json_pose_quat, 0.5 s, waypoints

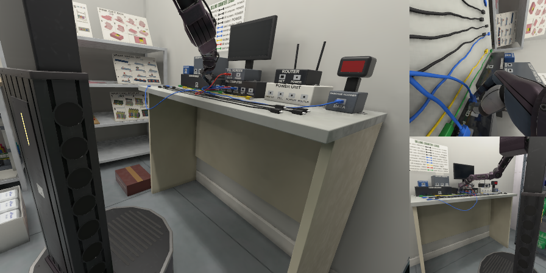R 619 -55 892, 60 -22 -77, 34 94 -1, 6, tips 12 26 105, 13 50 106, 6 38 53, -8 36 48, -19 35 44. Base. Camera -288 -626 939, 79 52 -31, 57 -82 6
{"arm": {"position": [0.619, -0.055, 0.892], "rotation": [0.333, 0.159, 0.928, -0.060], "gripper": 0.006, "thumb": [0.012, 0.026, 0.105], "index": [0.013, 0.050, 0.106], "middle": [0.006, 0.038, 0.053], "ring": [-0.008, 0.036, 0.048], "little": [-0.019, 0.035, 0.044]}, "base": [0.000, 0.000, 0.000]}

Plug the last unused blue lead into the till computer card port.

{"arm": {"position": [0.631, -0.058, 0.891], "rotation": [0.333, 0.153, 0.929, -0.056], "gripper": 0.000, "thumb": [0.012, 0.037, 0.102], "index": [0.014, 0.039, 0.102], "middle": [0.006, 0.037, 0.053], "little": [-0.018, 0.034, 0.044]}}
